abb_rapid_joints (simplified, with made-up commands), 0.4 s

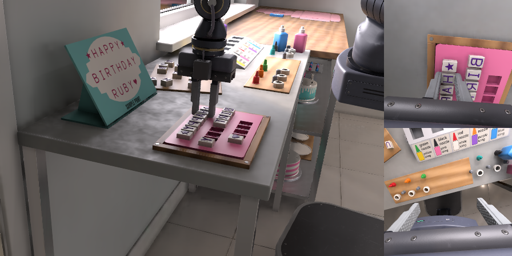R joints -27 13 4 105 -19 73 38, 365 -95 270, 0 0 -100, 0 -100 0, 110. L joints 46 31 3 98 -26 39 -105, 361 507 25, 0 0 -100, -98 -18 0, 25. Torso joints 491. Camera 16 1236 322, 42 -82 -39, -88 -48 6
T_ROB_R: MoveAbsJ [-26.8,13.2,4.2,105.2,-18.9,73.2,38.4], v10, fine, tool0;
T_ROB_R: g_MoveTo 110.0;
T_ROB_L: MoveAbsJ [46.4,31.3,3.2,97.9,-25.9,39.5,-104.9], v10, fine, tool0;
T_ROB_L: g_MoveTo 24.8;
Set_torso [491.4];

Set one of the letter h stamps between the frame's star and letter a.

T_ROB_L: MoveAbsJ [46.5,31.4,3.3,97.9,-26.0,39.4,-105.3], v10, fine, tool0;
T_ROB_L: g_MoveTo 39.8;
